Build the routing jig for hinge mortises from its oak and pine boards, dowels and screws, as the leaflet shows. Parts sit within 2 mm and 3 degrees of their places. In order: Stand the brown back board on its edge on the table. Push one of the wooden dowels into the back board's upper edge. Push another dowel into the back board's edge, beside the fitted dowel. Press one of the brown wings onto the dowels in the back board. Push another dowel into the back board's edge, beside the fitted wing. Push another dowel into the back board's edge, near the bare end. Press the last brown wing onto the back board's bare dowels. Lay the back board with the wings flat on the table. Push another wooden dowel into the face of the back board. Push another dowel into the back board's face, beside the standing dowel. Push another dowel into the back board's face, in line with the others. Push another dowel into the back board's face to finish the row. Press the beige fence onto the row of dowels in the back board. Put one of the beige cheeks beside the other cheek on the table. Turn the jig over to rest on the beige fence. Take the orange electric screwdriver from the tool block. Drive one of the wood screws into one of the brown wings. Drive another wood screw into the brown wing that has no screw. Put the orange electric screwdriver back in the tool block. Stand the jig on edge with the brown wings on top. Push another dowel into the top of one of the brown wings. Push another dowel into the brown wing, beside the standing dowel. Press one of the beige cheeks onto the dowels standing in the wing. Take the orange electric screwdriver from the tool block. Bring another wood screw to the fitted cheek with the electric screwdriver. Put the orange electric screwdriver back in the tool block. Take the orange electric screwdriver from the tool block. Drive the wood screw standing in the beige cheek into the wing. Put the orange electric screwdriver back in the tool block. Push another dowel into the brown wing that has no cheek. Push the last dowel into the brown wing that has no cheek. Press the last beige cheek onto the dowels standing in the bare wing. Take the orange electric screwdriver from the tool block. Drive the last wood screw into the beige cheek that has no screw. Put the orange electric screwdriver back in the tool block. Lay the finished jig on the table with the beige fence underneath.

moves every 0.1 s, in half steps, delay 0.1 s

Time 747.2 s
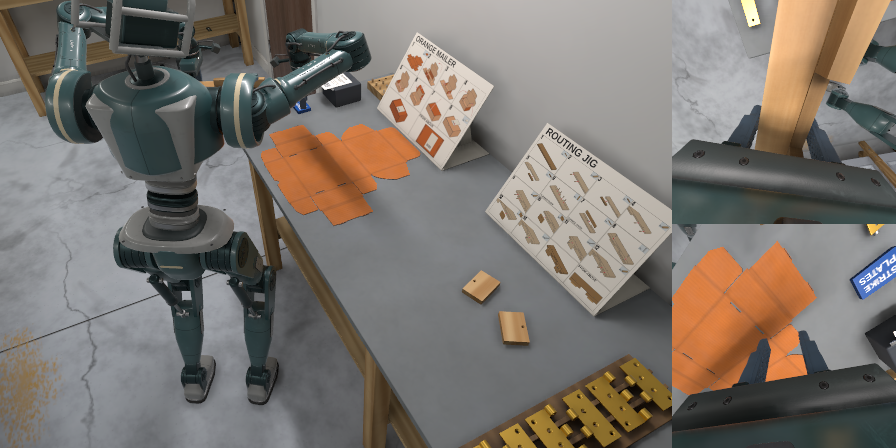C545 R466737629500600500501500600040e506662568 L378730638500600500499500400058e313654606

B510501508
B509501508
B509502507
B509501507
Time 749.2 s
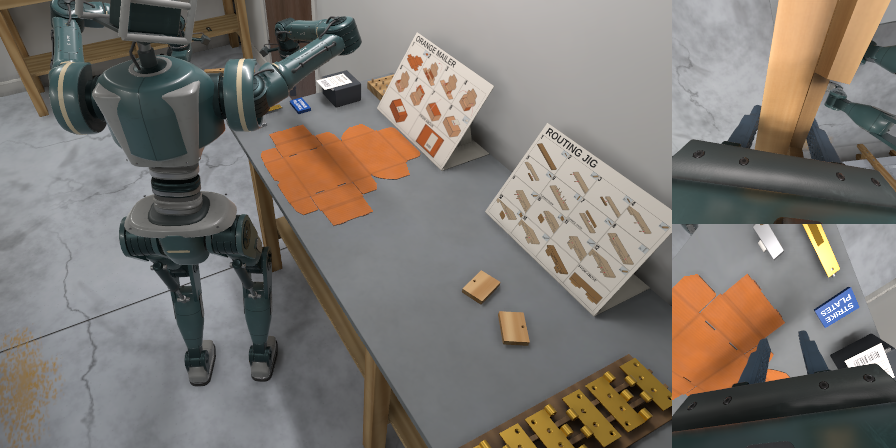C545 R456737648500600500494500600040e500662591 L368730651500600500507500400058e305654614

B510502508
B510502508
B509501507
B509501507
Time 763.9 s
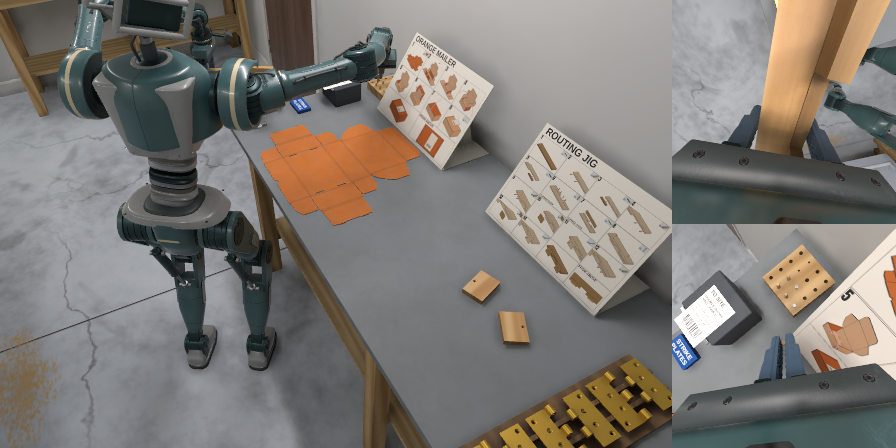C545 R531736669501586550600500498006e512673571 L385731662500600500490500401058e317654635

B496499488
B497499490
B498500493
B499500496
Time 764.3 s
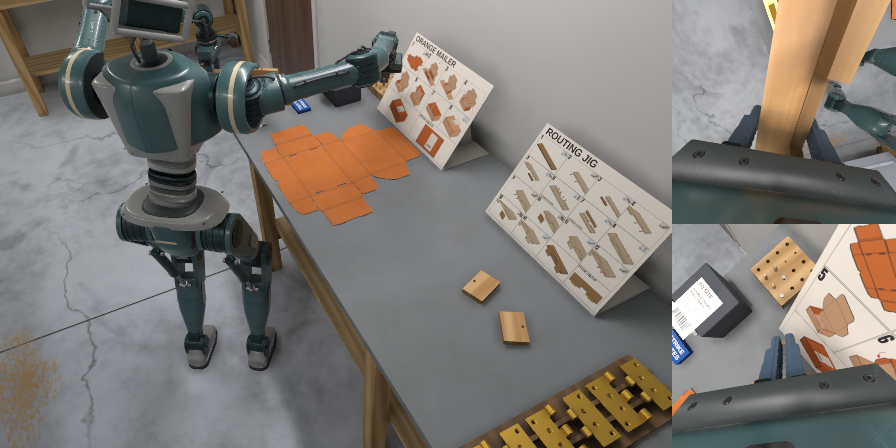C545 R536736662503586550600500494006e513673565 L389730660500600500487500401058e320654636

hold
B499500498
B499500496
B498500494
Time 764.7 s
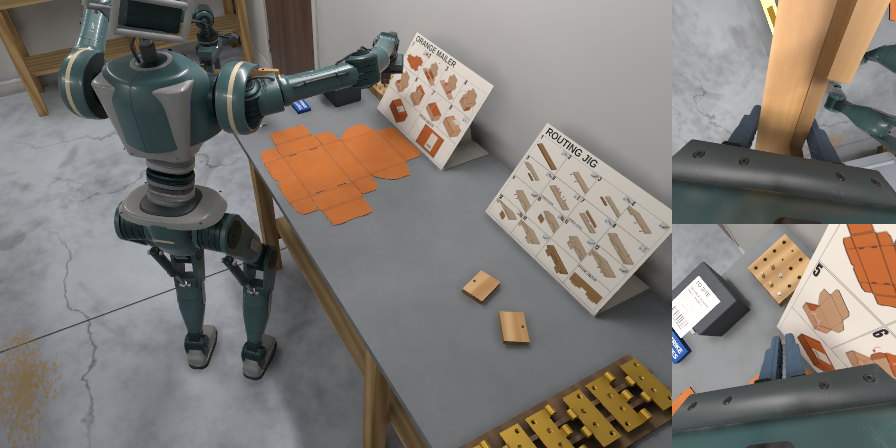C545 R536736661503587550600500494006e513673563 L390731659500600500486500401058e321654636

B497499492
B496499489
B496499486
B495500485
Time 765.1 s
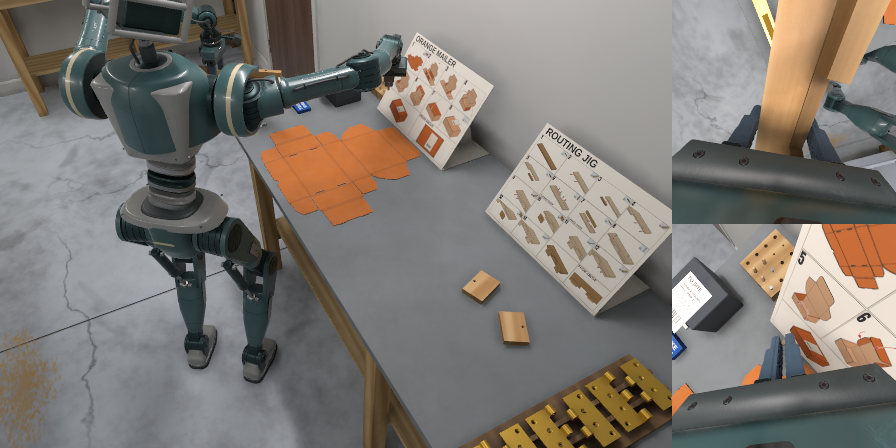C545 R540736655505586550600500491006e513673559 L393731658500600500483500401058e323654636

B495500484
B494500484
B494499483
B494499483
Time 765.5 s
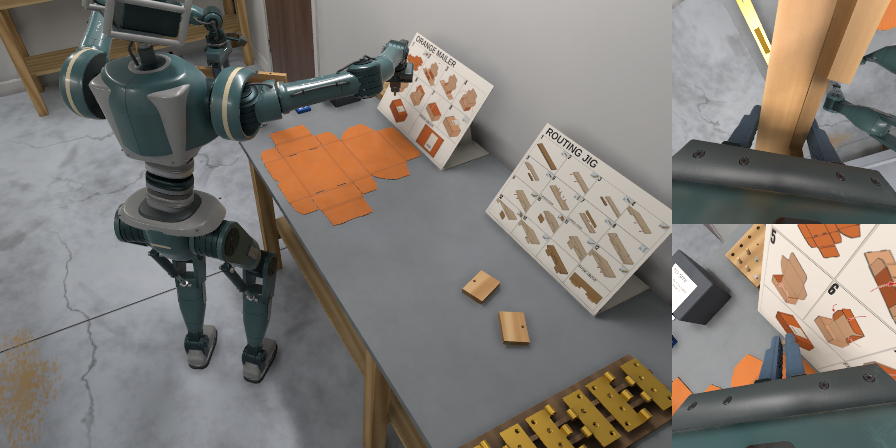C545 R544736647507586550599500487006e514673551 L397731655500600500479500402058e328654637

B495499483
B495499484
B495499485
B496500486
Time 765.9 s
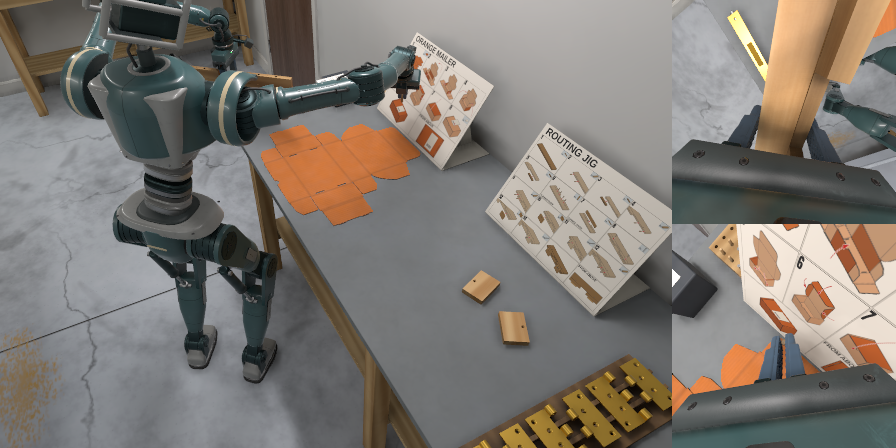C545 R549736636509586549598500482006e514673542 L403731652500600500474500403058e333654637

B496500488
B497500491
B498499494
B499500496
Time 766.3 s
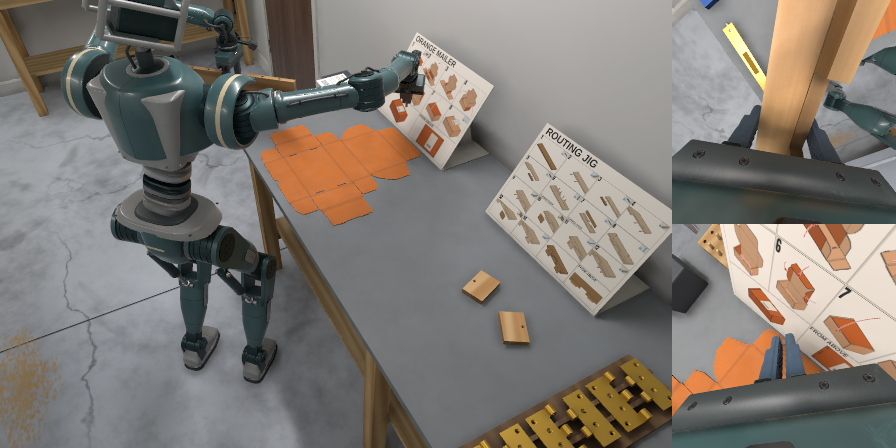C545 R552736628511586549598500478006e514673535 L407730649500600500471500404058e336654637

hold
B499500498
B499499496
B498499493
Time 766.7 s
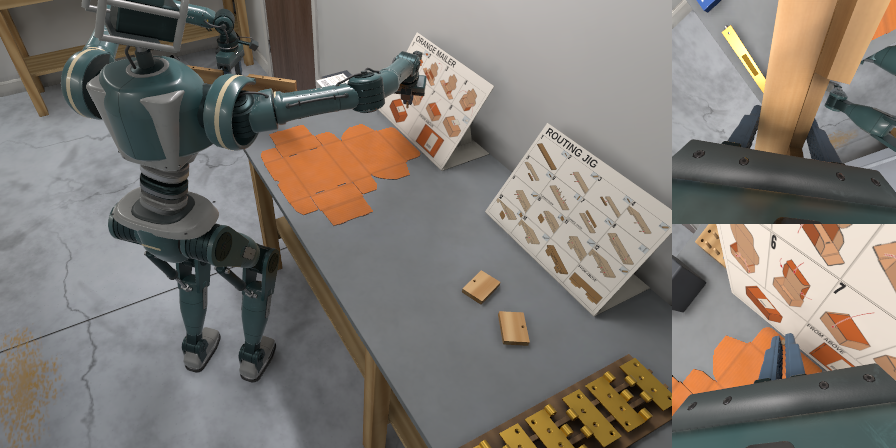C545 R553736626511587549597500477006e514673534 L408731649500600500470500405058e337654637

B497500491
B496500489
B496500487
B495499485
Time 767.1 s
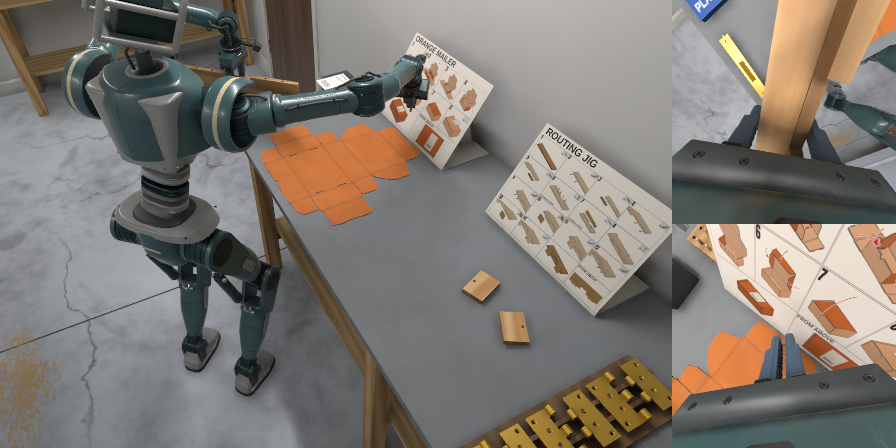C545 R555736620513586549597500475006e514673530 L411731647500600500467500405058e339654637

B495499484
B494499483
B494500483
B494500483
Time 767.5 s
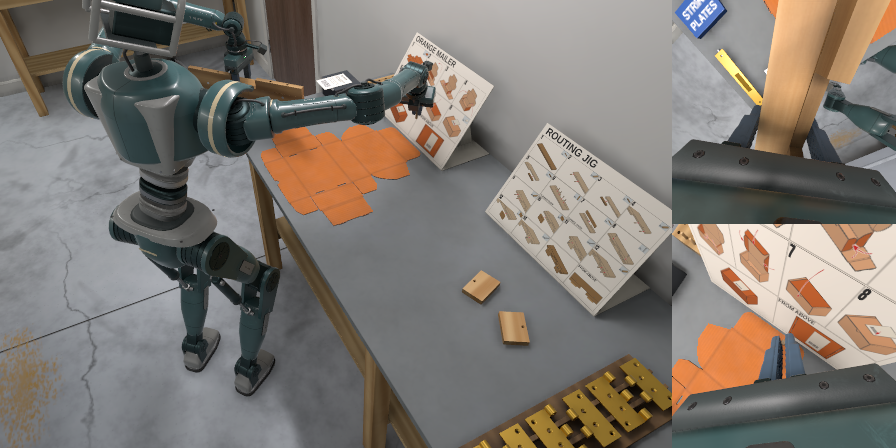C545 R559736609515586548595500470006e513673521 L416731643500600500463500407058e344654636

B495499483
B495499484
B496499486
B496500487
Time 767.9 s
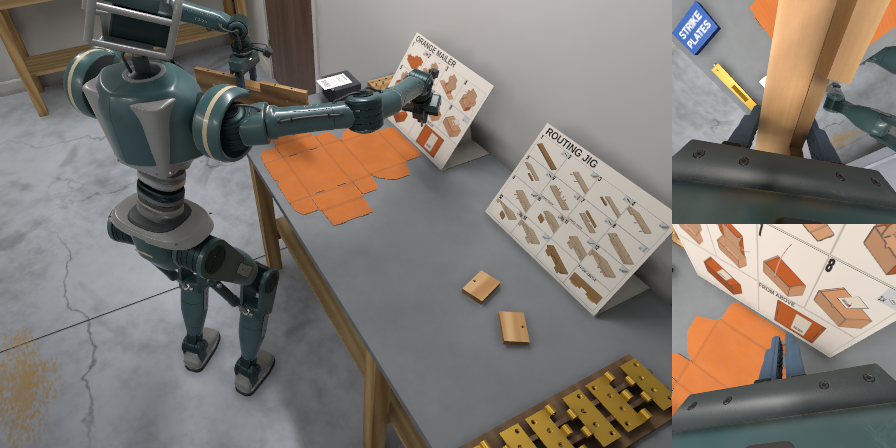C545 R562736598517586547594500466006e512673512 L421731639500600500458500409058e348654636

B496500489
B497500491
B498499494
hold
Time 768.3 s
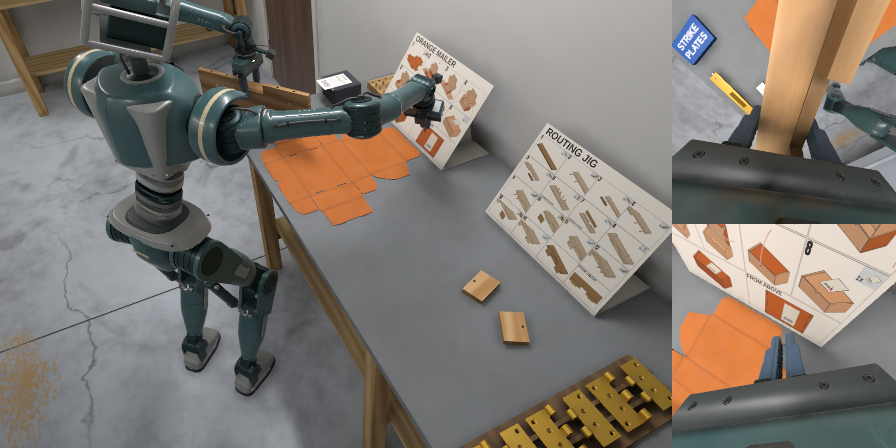C545 R563736591519586547593500463006e510673506 L424730636500600500456500410058e351654635

B500500499
B499500497
B498500494
B497500492
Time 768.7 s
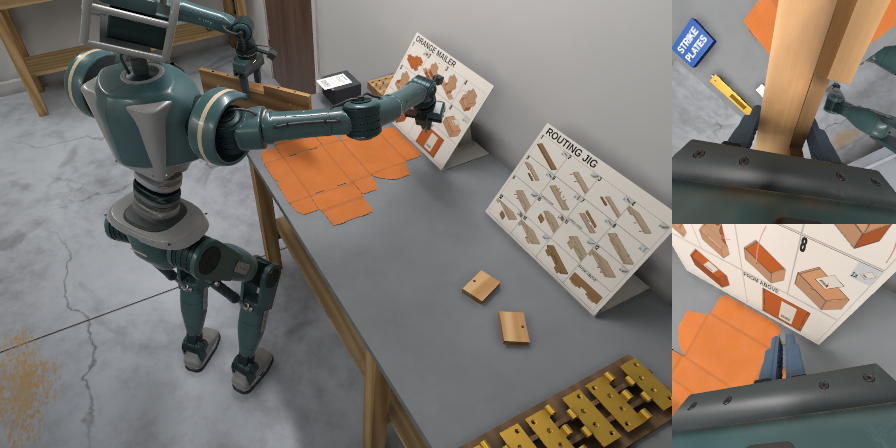C545 R564736590519587546592500462006e510673505 L424731635500600500455500411058e352654635

B497500489
B496499487
B495499485
B494499484
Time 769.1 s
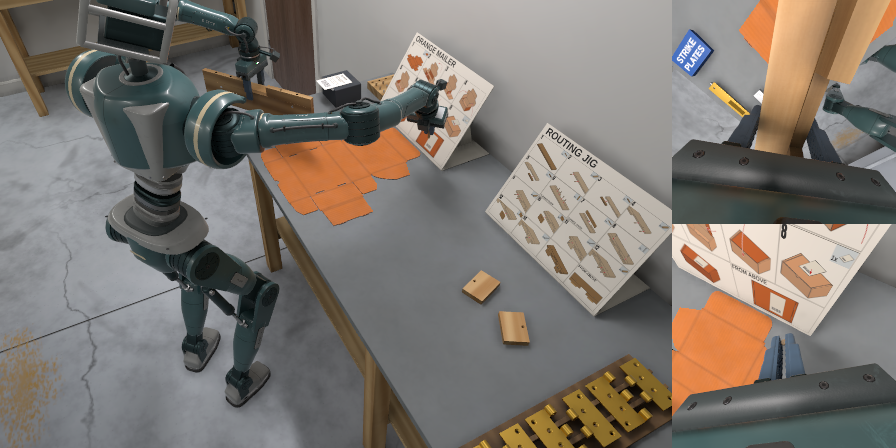C545 R565736582521587546591500459006e509673500 L427731632500600500452500412058e355654635

B494499483
B495499483
B495500484
B495500485
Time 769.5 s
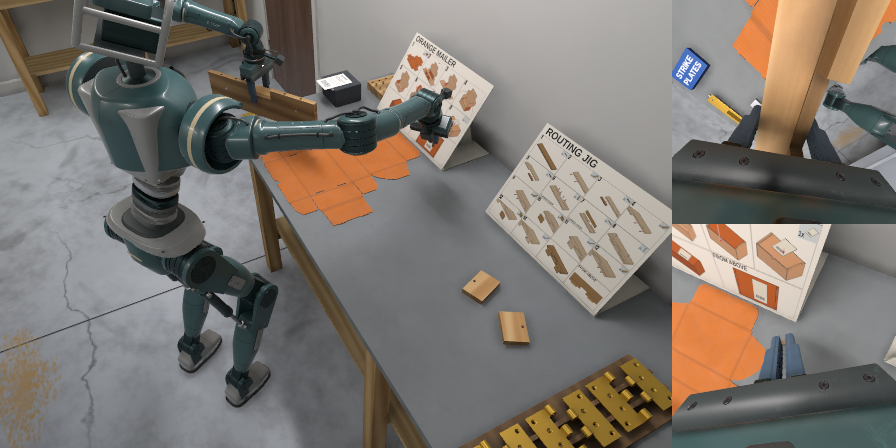C545 R567736572523586545589500455006e507673491 L431730628500600500448500414058e359654633

B495499486
B496499488
B497500490
B498500493
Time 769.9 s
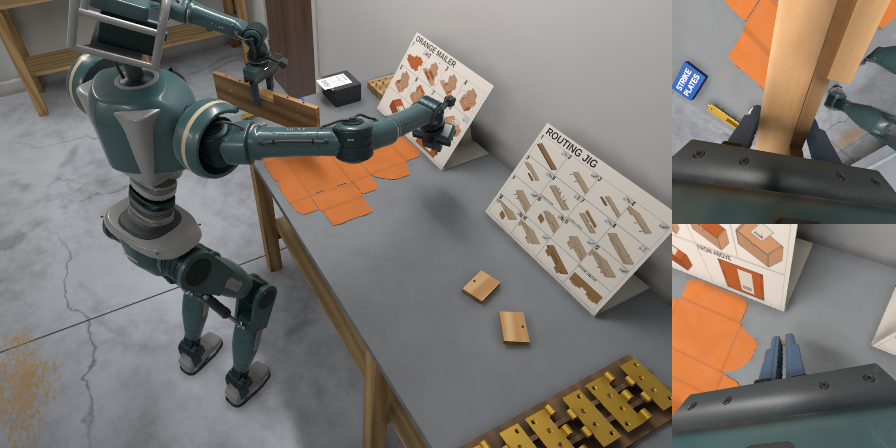C545 R568736561525586544587500451006e505673484 L435730623500600500444500417058e363654632

hold
B500500499
B500500499
B500499497
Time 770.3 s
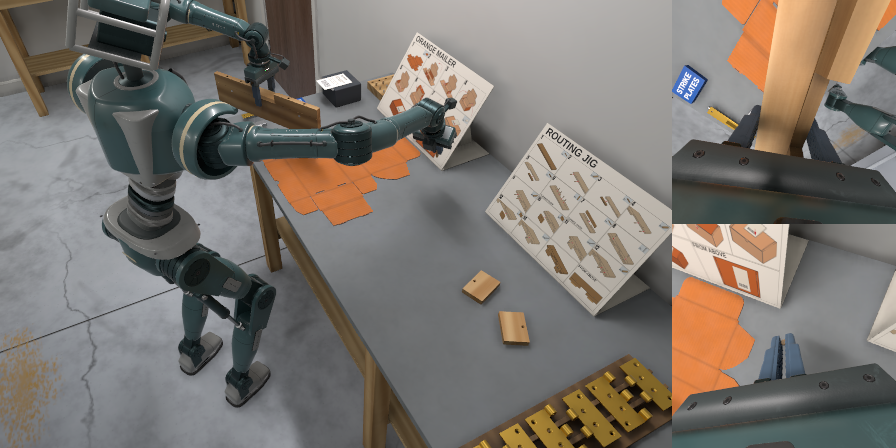C545 R568736559525586544587500450006e504673482 L436730623500600500444500417058e364654632

B500499496
B500498495
B501498493
B501498492
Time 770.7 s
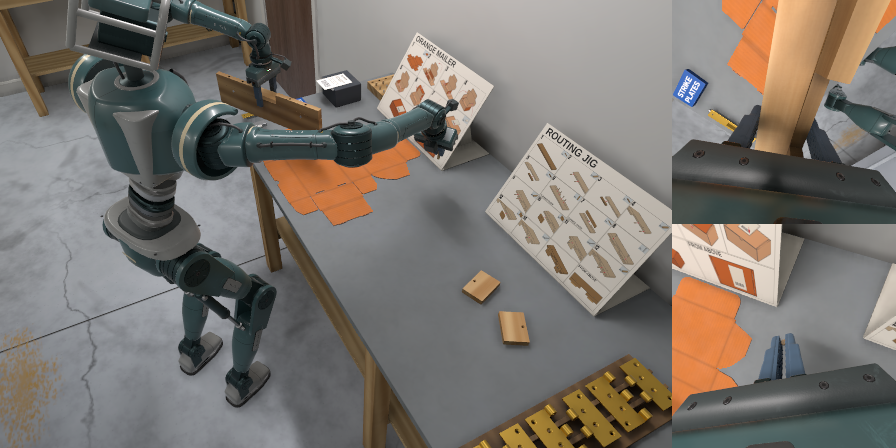C545 R569736556526586543586500449006e504673480 L438731621500600500443500418058e366654632

B501498490
B500497489
B501496488
B501496488
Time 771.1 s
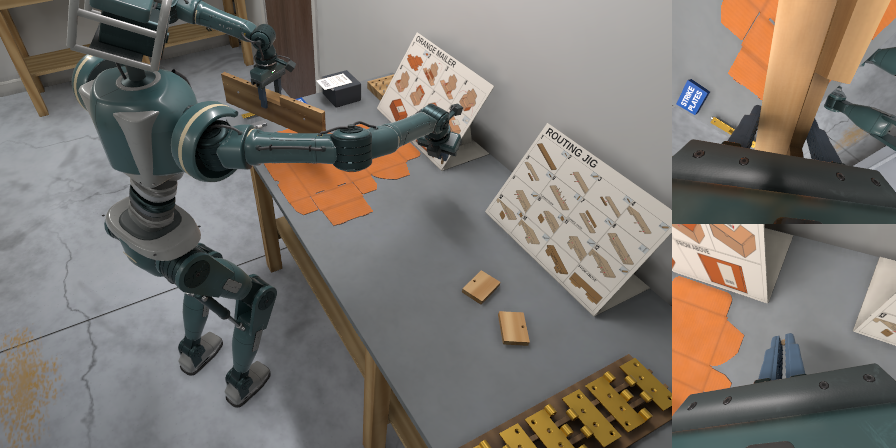C545 R571736550527586542584500446006e504673476 L442731619500600500440500420058e370654632

B501496487
B501496485
B501496484
B501496484
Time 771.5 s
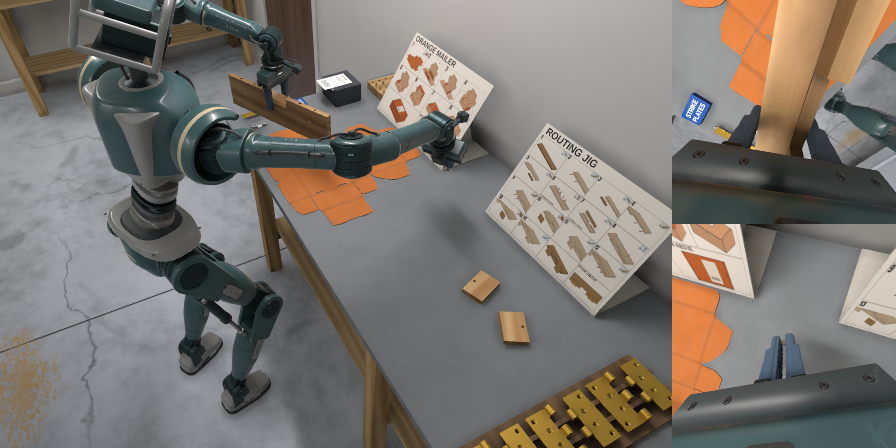C545 R574736541529586541582500443006e504673470 L447730616500600500437500422058e376654631

B501495483
B502495483
B502495482
B501495482
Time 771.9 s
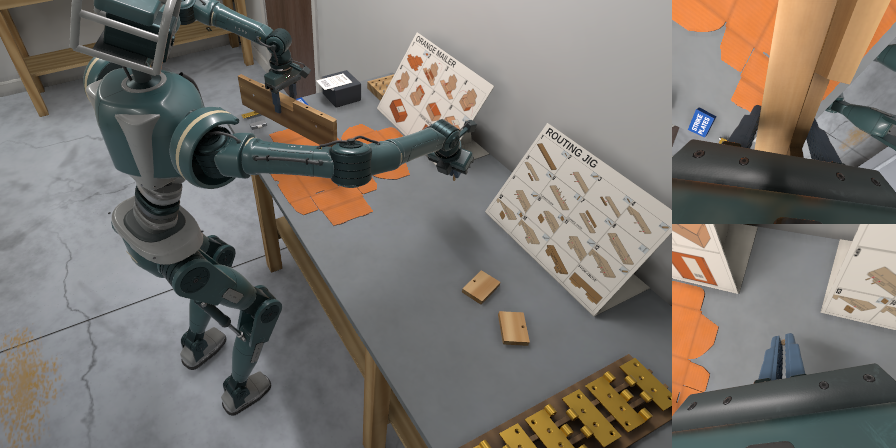C545 R577736530531586540579500439006e503673463 L454730611500600500433500426058e383654630

B501495481
B501495482
B502495482
B502495482
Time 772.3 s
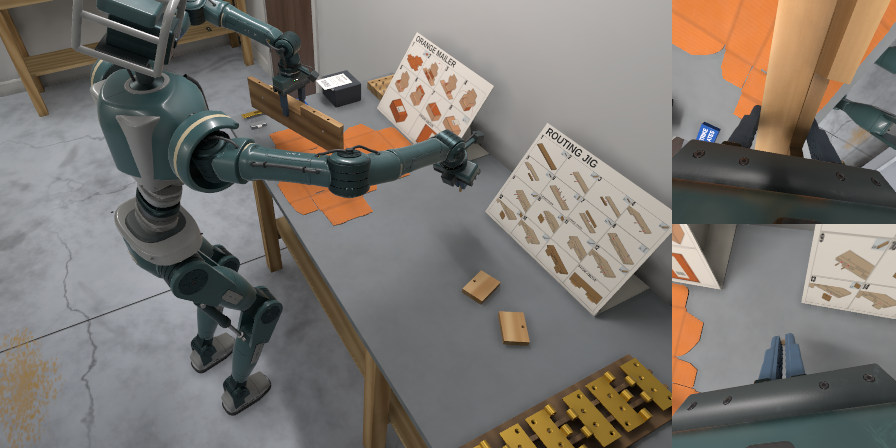C545 R579736518533586538576500435006e502673456 L461731606500600500429500429058e391654628

B501495482
B501495482
B501495483
B501495484
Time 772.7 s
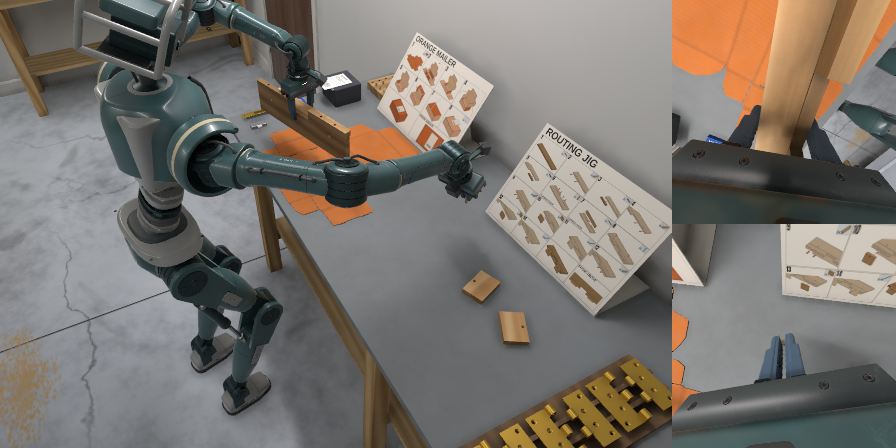C545 R581736507535586536572500431006e500673448 L468730600500600500426500433058e399654626

B501496484
B502496485
B501496486
B501496487
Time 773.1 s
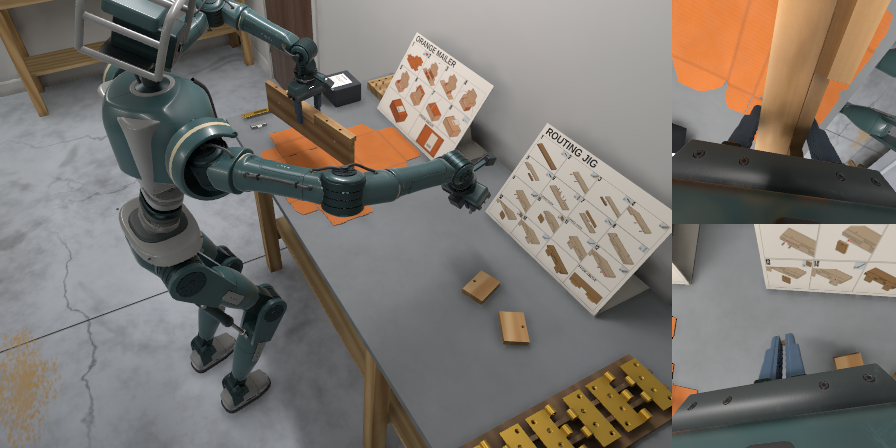C545 R582736497536586535569500428006e499673441 L473730595500600500423500437058e406654624

B501497488
B501497489
B501497490
B501498492
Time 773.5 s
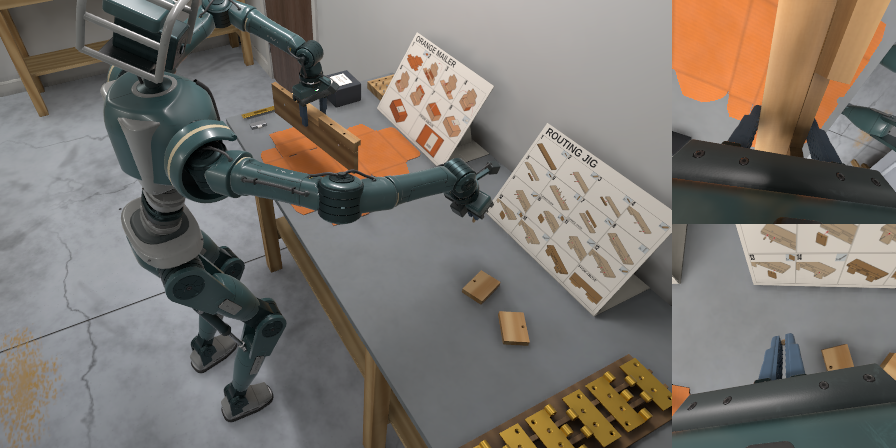C545 R582736489538586533567500425006e497673436 L477731591500600500420500439058e411654623

B500498493
B500498494
B500499495
hold
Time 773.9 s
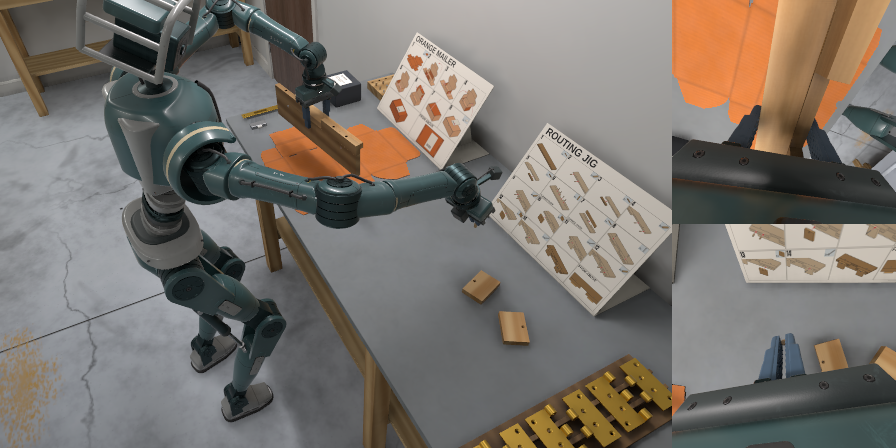C545 R582736484538586533565500424006e496673433 L479730588500600500419500441058e414654621

hold
B500499499
B501499497
B501498495
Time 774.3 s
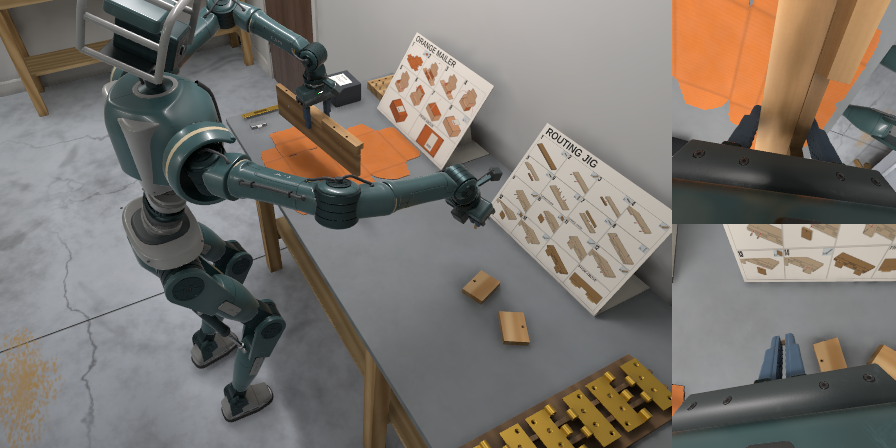C545 R582736484538586532565500424006e496673433 L479731588500600500419500441058e415654621

B501498493
B500498491
B501497489
B501496488
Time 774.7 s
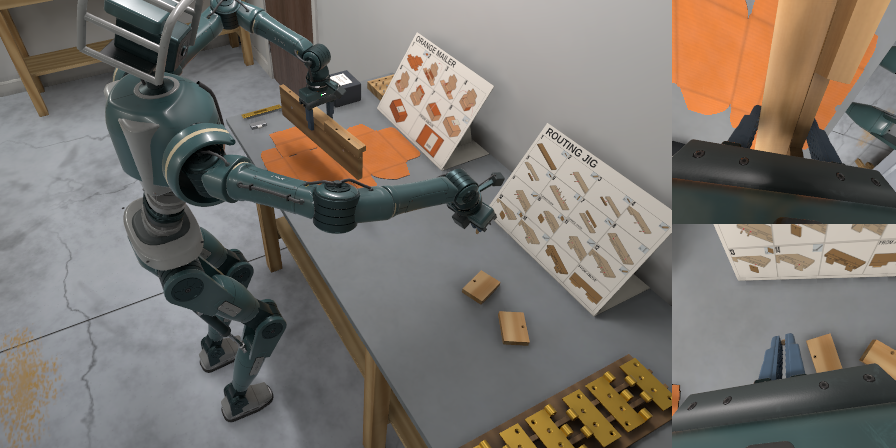C545 R582736478539586532563500422006e495673430 L482731585500600500418500443058e418654620

B501496486
B501496485
B501496484
B501495483
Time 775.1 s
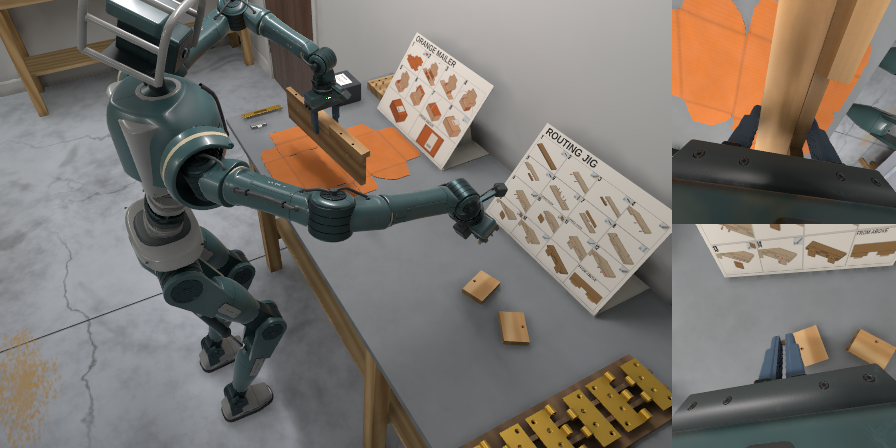C545 R582736469540586530560500420006e493673425 L486730580500600500415500447058e424654617

B501495482
B502495482
B502495483
B501495483
